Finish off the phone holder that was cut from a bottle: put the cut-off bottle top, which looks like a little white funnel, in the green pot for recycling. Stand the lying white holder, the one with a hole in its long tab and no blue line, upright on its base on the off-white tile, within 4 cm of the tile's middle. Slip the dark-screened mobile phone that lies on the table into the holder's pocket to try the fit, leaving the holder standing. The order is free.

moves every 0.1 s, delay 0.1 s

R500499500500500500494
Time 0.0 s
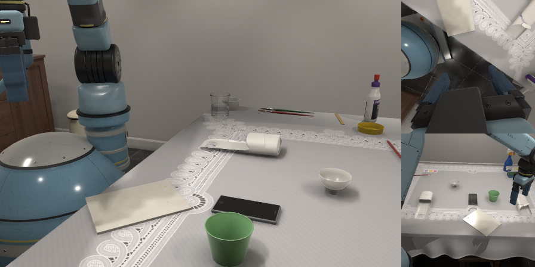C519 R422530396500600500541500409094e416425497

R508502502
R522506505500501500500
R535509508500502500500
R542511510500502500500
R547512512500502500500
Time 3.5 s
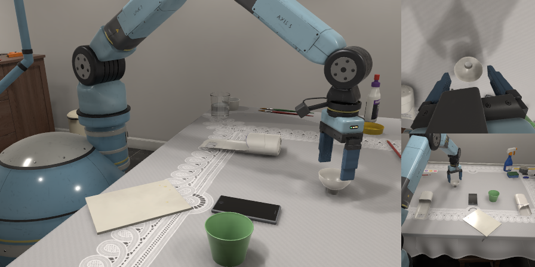C519 R576584430500600500515500401088e497471486

hold
hold
R499498500
R499497500
hold
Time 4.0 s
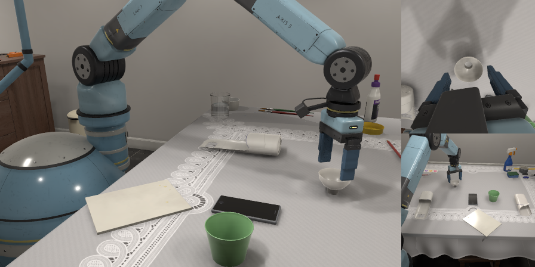C519 R576584430500600500515500401088e496470486

hold
R499500499
R500505499
R501510499500501500500
R501511500
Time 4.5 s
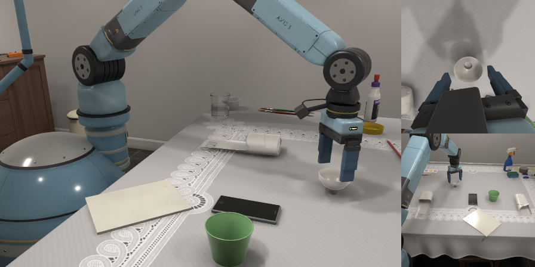C519 R576586430500600500515500401088e497472486

R500509500
R500505500
hold
hold
R500499500500500500476
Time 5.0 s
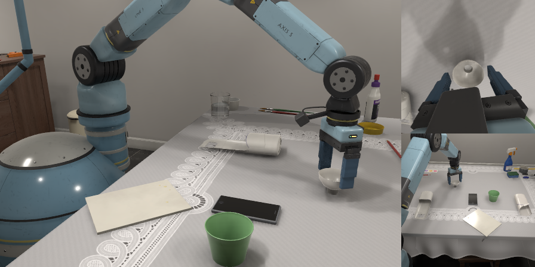C519 R576589430500600500514500401088e498473485

hold
hold
R499498500
hold
hold
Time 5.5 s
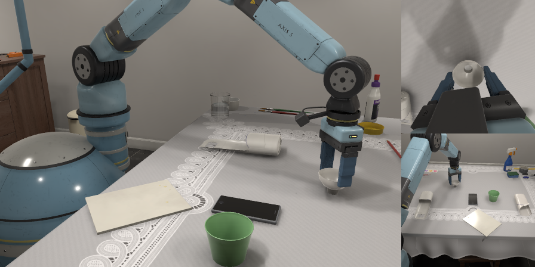C519 R576589430500600500514500401069e498473485

R500497500
R499486499
R497474497
R487466489500501500500
R475468480500502501500
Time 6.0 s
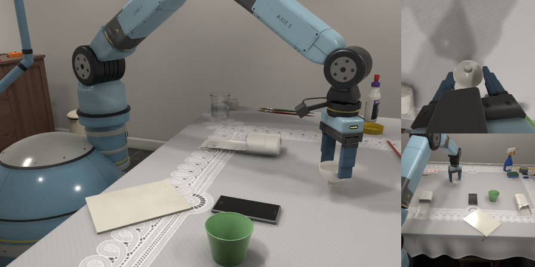C519 R575582429500600500514500401067e496471486

R464476470500503500500e475484488
R460486466500503500500e474488484
R457491464500503500500
R458491465500503500500
R457491464500503500500
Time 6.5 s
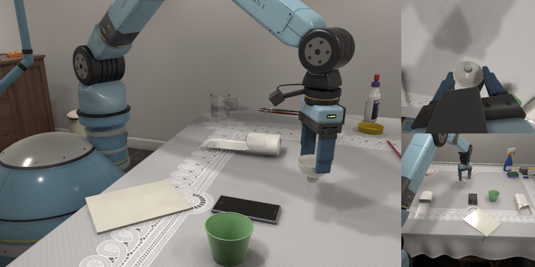C519 R554573412500600500509500400067e482462479

R457492464500503501500
R458492465500504501500
R458492464500504500500
R457492464500503500500
R457492464500503500500
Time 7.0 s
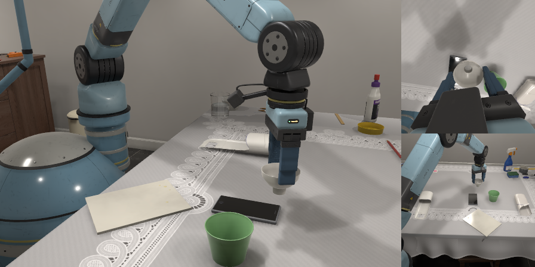C519 R534569395500600500503500400067e473460473

R458492465500503500500
R459493466500503500500
R464497470500503500500
R471502476
R483508485500501500500
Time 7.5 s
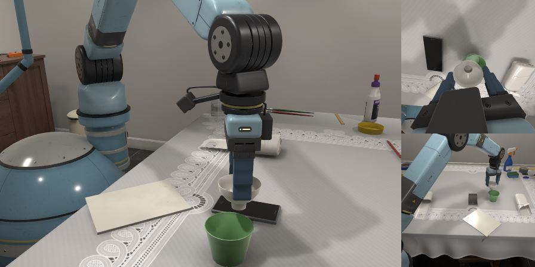C519 R512567377500600500498500400067e462462464

R492512493
R498509498
hold
hold
hold
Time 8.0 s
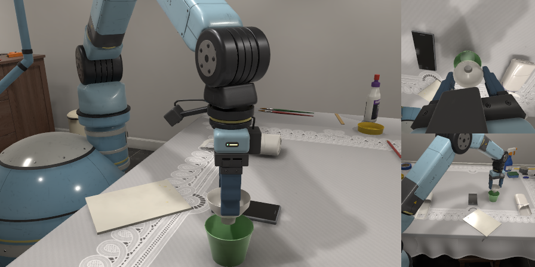C519 R510571375500600500497500400067e461464463

R500507501
R501515501
R501520500
R500518500
R500516500
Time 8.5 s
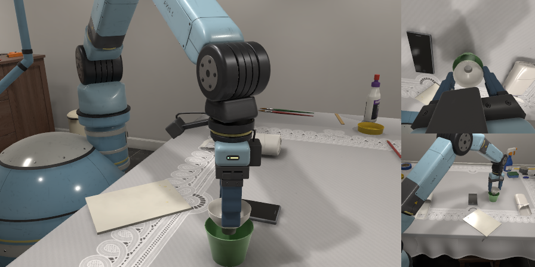C519 R510577376500600500497500400067e462466461

R500512500500500500515
R500506500
hold
hold
hold
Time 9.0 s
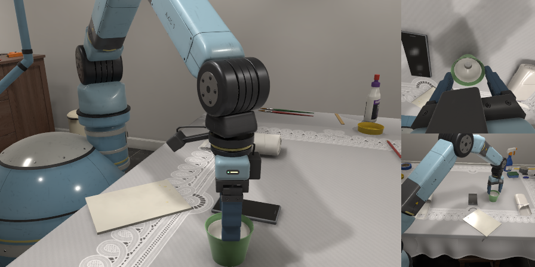C519 R510582376500600500497500400081e463468460

hold
hold
hold
R500487504500501499512
R501477511
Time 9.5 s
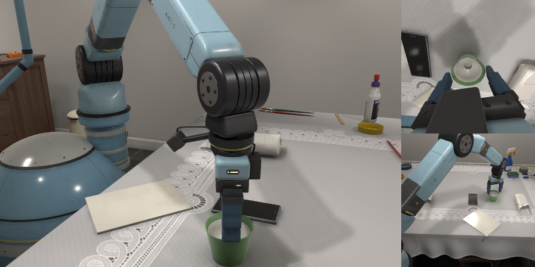C519 R511581376500600500497500400082e463467460

R502477528499502497500
R504488545499503496500
R504494555499504495500
R505498557499504494500
R504499557499504494500
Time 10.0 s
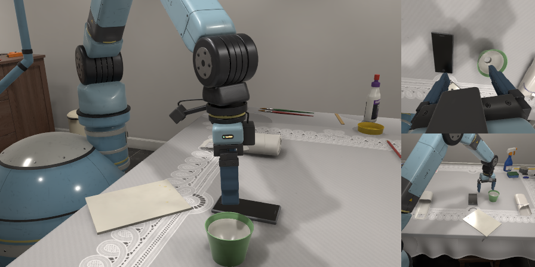C519 R513575398508600498491499400094e459450475

R504499557499504495500
R505499557500504495500
R504498557500505494500
R504499557499505494500
R504499557499504495500
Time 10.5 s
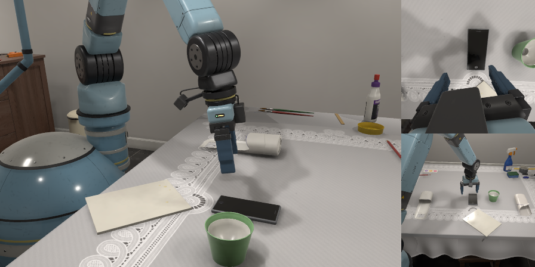C519 R515575428517598495483498402094e455437491

R505499557500504495500
R505498557500504494500
R504498556499504494500
R504499557499504494500
R504499556499504495500
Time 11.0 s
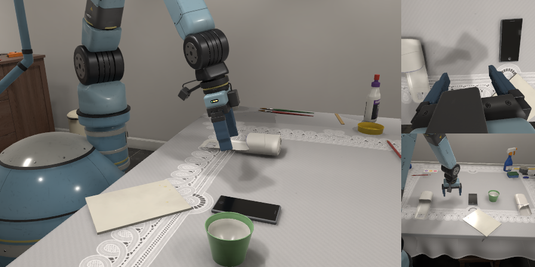C519 R518575458527596491475498403094e452428505

R504499556499504495500
R505499557500504494500
R504498556500504494500
R504498555499504495500
R505499554499503495500
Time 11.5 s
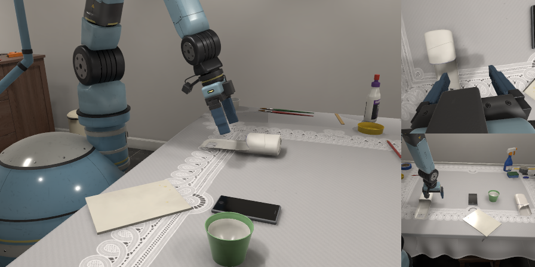C519 R521574487535593487468499405094e450423519

R505506545500503495500
R505512534500502496500
R505516519500501498500
R504515507
R502510500
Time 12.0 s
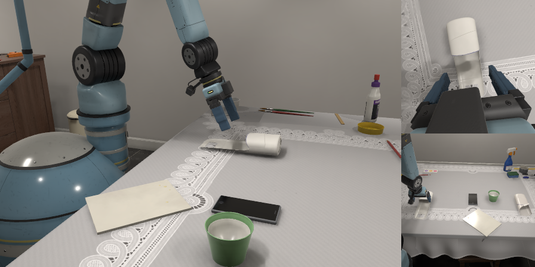C519 R523581502539591485464500407094e457425520

hold
hold
hold
R504510498500501500500
R508521497
